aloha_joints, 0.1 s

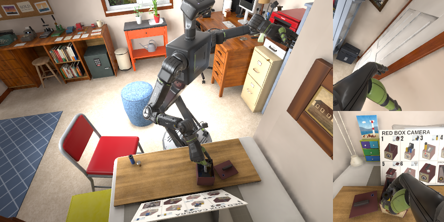R joints -17 30 24 118 21 -62 71, 423 -447 117, 52 30 -80, 49 -87 -1, 12, tips 17 28 124, 15 65 126, 6 45 62, -10 43 56, -22 41 51. L joints 98 46 -65 122 -136 86 -20, 539 125 552, 73 -65 -20, -60 -75 26, 96, tips 15 12 123, 21 -106 124, 4 -106 125, -13 -107 122, -28 -104 102. Torso joints 462. Base. Camera 579 -901 939, -48 53 -69, 79 61 -8
[1.706, 0.802, -1.129, 2.126, -2.372, 1.503, -0.352, 1.00, 0.015, 0.012, 0.123, 0.021, -0.106, 0.124, 0.004, -0.106, 0.125, -0.013, -0.107, 0.122, -0.028, -0.104, 0.102, -0.295, 0.532, 0.419, 2.067, 0.365, -1.076, 1.238, 0.12, 0.017, 0.028, 0.124, 0.015, 0.065, 0.126, 0.006, 0.045, 0.062, -0.010, 0.043, 0.056, -0.022, 0.041, 0.051, 0.462, 0.000, 0.000, 0.000]

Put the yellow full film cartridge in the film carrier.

[1.706, 0.802, -1.129, 2.126, -2.372, 1.502, -0.353, 1.00, 0.015, 0.012, 0.123, 0.021, -0.106, 0.124, 0.004, -0.106, 0.125, -0.013, -0.107, 0.122, -0.028, -0.104, 0.102, -0.295, 0.530, 0.416, 2.066, 0.361, -1.074, 1.237, 0.22, 0.015, 0.020, 0.124, 0.015, 0.071, 0.125, 0.007, 0.042, 0.066, -0.010, 0.041, 0.062, -0.021, 0.038, 0.054, 0.462, 0.000, 0.000, 0.000]
